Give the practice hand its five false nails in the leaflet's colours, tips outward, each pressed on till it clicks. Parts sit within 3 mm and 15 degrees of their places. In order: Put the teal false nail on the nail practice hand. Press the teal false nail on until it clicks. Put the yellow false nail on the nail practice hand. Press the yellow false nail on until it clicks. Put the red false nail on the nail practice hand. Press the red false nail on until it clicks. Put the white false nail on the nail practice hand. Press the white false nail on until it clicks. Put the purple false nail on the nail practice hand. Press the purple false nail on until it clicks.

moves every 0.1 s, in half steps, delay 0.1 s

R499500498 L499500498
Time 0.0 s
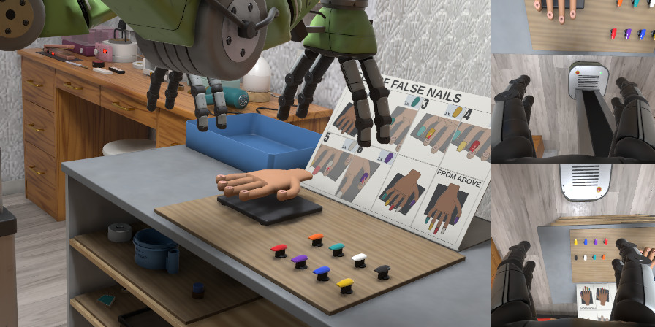C517 R531549462500600500437500577126t518426647i518574647m482574647r482426647e490514403 L478562515500600500564500423126t518574647i518426647m482426647r482574647e419521472

hold
Le504508502
Rt500502500i500499500m500499500r500501500e500498500 Le505518504
R502498506502500499500t500507500i500493500m500493500r500507500 L498510501500498500500
R505498516503500498500t500512500i500488500m500488500r500512500 L495524504500496500500
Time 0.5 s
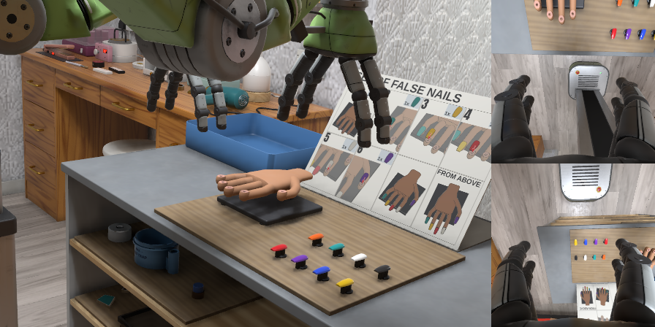C517 R531549462500600500437500577126t518427647i518573647m482573647r482427647e490514403 L479562515500600500564500423126t518574647i518426647m482426647r482574647e419524472

R508500531505500494500t500511500i500489500m500489500r500511500 L490546507500492500500
R514504542506500491500t500509499i500490499m500490499r500510499 L487562512500490500500
R519504556509500488500t500506500i500489500m500489500r500511500 L477576520500486500500
R523504563510500487500t500504500i500489500m500489500r500511500e519520536 L468586527502484499500e493522490
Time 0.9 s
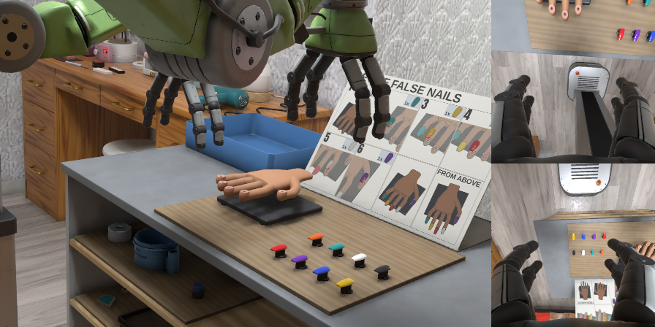C517 R534550469505600503437500577101t518441647i518558647m482558647r482442647e493519409 L476573517500600500568500427126t518574647i518426647m482426647r482574647e418532471

R523502568513500488500t500505500i500488500m500488500r500512500 L455586534502484499500
R499498498500500500500t500507500i500489500m500489500r500511500 L499498498500500500500
Rt500508500i500489500m500489500r500511500
Rt500509500i500488500m500488500r500512500
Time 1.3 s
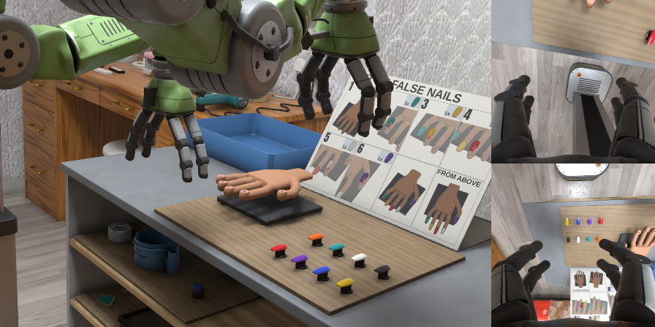C517 R537551477509599506437501577083t518447647i518546647m482546647r482454647e495520412 L472583521499600499573499432126t518574647i518426647m482426647r482574647e417533469

Rt500509500i500488500m500488500r500512500
Rt500509500i500488500m500488500r500512500
Rt500509500i500488500m500488500r500512500
Rt500511500i500487500m500487500r500512500
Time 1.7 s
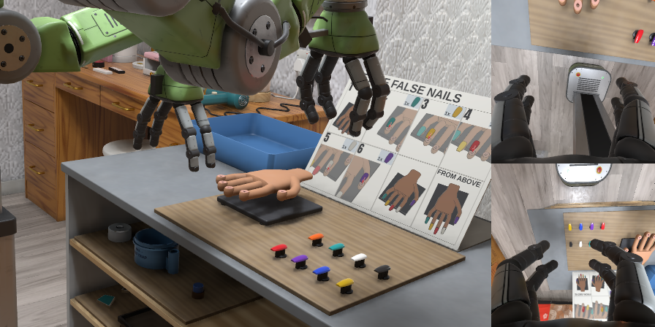C517 R536550475508599506437501577055t518460647i518531647m482531647r482469647e494519411 L474580520499600499572500430126t518574647i518426647m482426647r482574647e418532470

Rt500512500i500494500m500494500r500506500
Rt500512500i500495500m500495500r500505500
Rt500512500r500503500
Rt500505498i500489497m500489497r500511497
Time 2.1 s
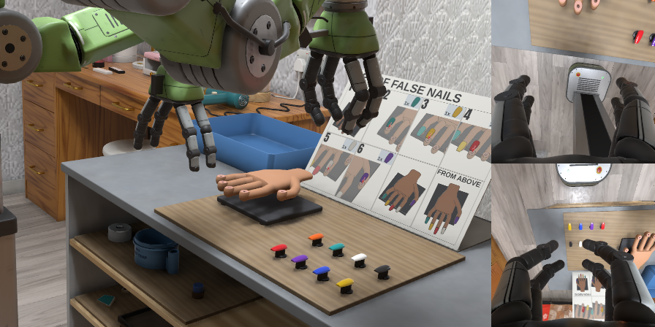C517 R536550475508600506437501577032t518474647i518522647m482522647r482478647e494519411 L474580520499600499572500430126t518574647i518426647m482426647r482574647e418532470

Rt500500499i500499500m500499500r500501500 L499500498
Rt500503499i500496499m500496499r500504499 B499501500
Rt500503501i500504501m500504501r500496501 B495508500
B487519500
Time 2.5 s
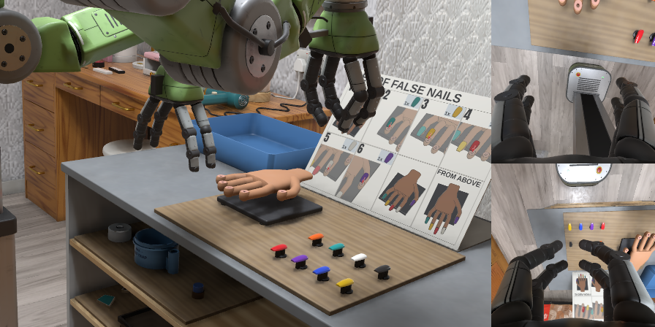C517 R536550475508600506437501577022t518479646i518517646m482517646r482483646e493519412 L474580520499600499572500430126t518574647i518426647m482426647r482574647e416532470

Rt500500501 B478531500
B471540500
R482494503 B466547501
B465548501
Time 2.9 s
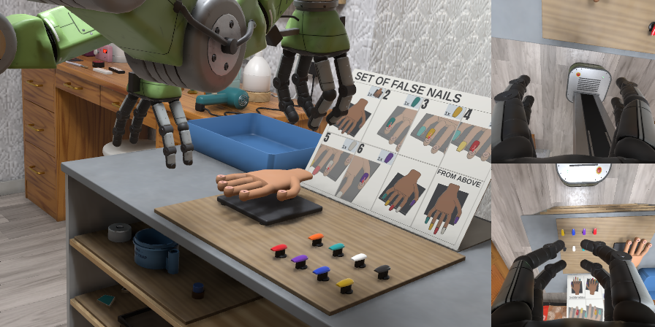C517 R519550479508600506437500577024t518480647i518520646m482520646r482480646e474519416 L457580524499600499572500430126t518574647i518426647m482426647r482574647e397532475

B468545500
B474538500
B481527500
B489515500
